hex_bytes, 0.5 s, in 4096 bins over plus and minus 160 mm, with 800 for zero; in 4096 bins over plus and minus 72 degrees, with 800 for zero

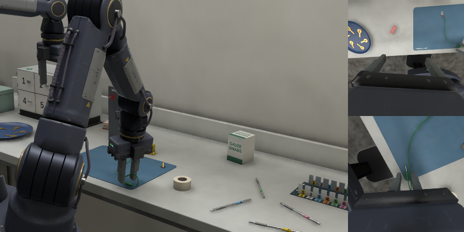R -108 544 1287, -10 98 14, 82 0 58, 26. L -346 346 1508, 0 100 0, 73 0 -69, 110. Camera 574, 1 28 96, 100 -3 0

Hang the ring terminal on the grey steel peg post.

84D80E6C77F482D83AC348006897FD800800800000
